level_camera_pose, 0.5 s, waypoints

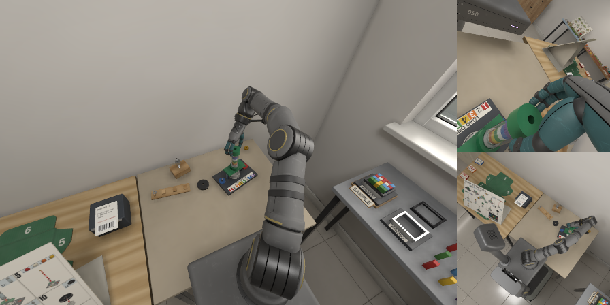R 27 565 529, -1 100 -4, -65 -4 -76, 49, tips 12 8 105, 17 70 105, 3 70 106. Base. Camera 750, 0 74 67, 100 0 0
R507641382499600496435496424049t500500500i500500500m500500500 B500500500

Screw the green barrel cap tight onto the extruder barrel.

R507641382499600496435496424035t500506500i500492501m500491500
